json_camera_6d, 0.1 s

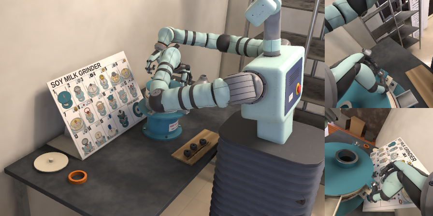R -36 -167 1867, 8 96 27, -84 21 -50, 20, tips 14 17 91, 14 62 92, 5 36 62. L 118 -98 1795, 17 92 35, -45 39 -80, 20, tips 14 -17 90, 14 -61 92, 5 -36 60. Base. Camera 978, 5 -89 -46
{"right": {"position": [-0.036, -0.167, 1.867], "rotation": [0.537, 0.189, -0.822, -0.840, 0.213, -0.499], "gripper": 0.020, "thumb": [0.014, 0.017, 0.091], "index": [0.014, 0.062, 0.092], "middle": [0.005, 0.036, 0.062]}, "left": {"position": [0.118, -0.098, 1.795], "rotation": [0.877, 0.022, -0.479, -0.448, 0.392, -0.803], "gripper": 0.020, "thumb": [0.014, -0.017, 0.090], "index": [0.014, -0.061, 0.092], "middle": [0.005, -0.036, 0.060]}, "base": [0.000, 0.000, 0.000]}

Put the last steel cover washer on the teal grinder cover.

{"right": {"position": [-0.036, -0.167, 1.867], "rotation": [0.537, 0.190, -0.822, -0.840, 0.214, -0.499], "gripper": 0.020, "thumb": [0.014, 0.016, 0.091], "index": [0.014, 0.062, 0.092], "middle": [0.005, 0.037, 0.062]}, "left": {"position": [0.118, -0.110, 1.788], "rotation": [0.874, 0.025, -0.486, -0.456, 0.389, -0.800], "gripper": 0.020, "thumb": [0.014, -0.017, 0.090], "index": [0.014, -0.062, 0.092], "middle": [0.005, -0.037, 0.062]}, "base": [0.000, 0.000, 0.000]}
